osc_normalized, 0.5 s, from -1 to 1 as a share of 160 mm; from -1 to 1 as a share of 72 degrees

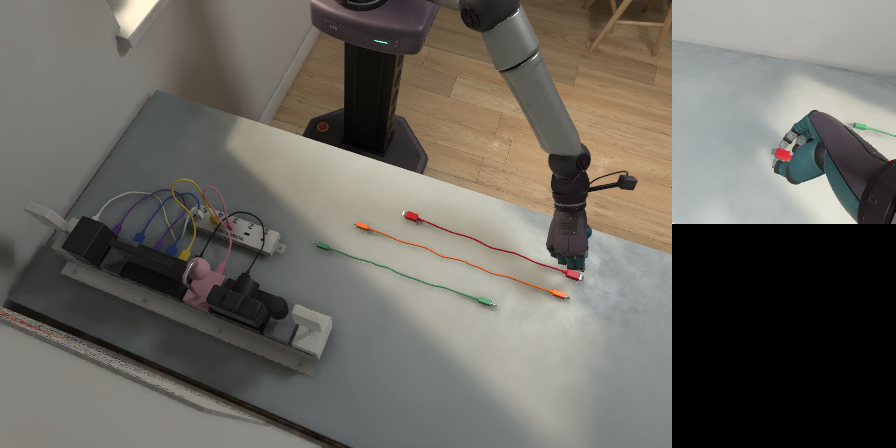R 438 669 833, 1 53 -85, 100 -1 0, 7, tips 15 30 124, 15 63 125, 6 43 74, -10 40 66, -21 39 60. Base. Camera 969 316 1797, -39 -17 -90, -37 93 -1

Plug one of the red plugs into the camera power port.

[0.025, -0.006, -0.045, 0.000, 0.000, 0.000, 0.66, 0.001, -0.039, 0.000, 0.002, 0.038, 0.001, 0.000, 0.000, 0.000, 0.000, 0.000, 0.000, 0.000, 0.000, 0.000, 0.000, 0.000, 0.000]
